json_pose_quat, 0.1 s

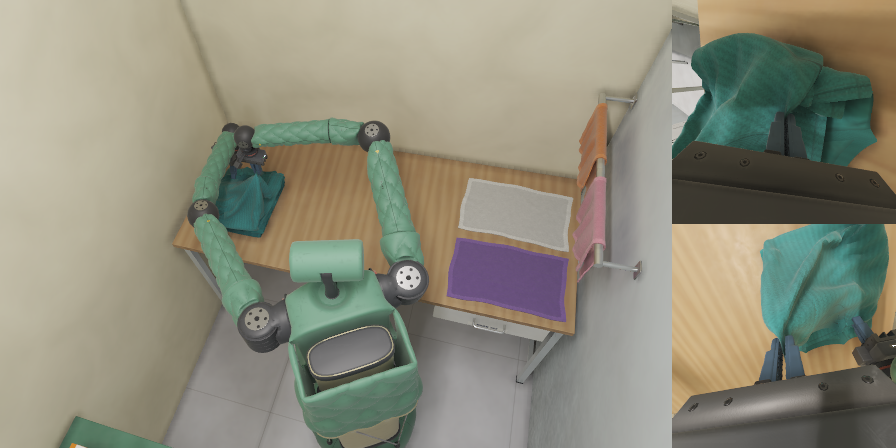R 824 139 1092, 0 0 -100, 54 84 0, 6. L 987 261 916, -42 27 -87, 73 -46 -50, 3. Base. Camera -567 40 2698, 54 -7 -84, -28 -96 -10
{"right": {"position": [0.824, 0.139, 1.092], "rotation": [0.001, -0.283, -0.959, 0.000], "gripper": 0.006}, "left": {"position": [0.987, 0.261, 0.916], "rotation": [0.226, -0.847, -0.465, 0.125], "gripper": 0.003}, "base": [0.000, 0.000, 0.000]}

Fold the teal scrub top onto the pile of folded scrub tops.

{"right": {"position": [0.823, 0.140, 1.093], "rotation": [0.002, -0.282, -0.959, 0.000], "gripper": 0.007}, "left": {"position": [0.986, 0.262, 0.918], "rotation": [0.226, -0.847, -0.466, 0.123], "gripper": 0.000}, "base": [0.000, 0.000, -0.001]}
